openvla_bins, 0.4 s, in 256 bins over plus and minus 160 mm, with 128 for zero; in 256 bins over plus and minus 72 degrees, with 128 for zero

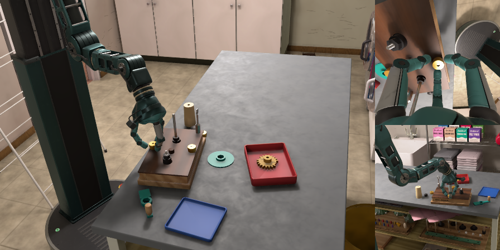R -105 56 1223, 7 85 52, -55 -40 73, 33, tips 0 -25 152, 22 13 152, -21 12 152. Base. Camera 747, -7 -85 -52

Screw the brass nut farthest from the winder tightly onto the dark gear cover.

127 128 129 128 128 128 54 128 130 128 127 127 128 129 127 128 128 128 128
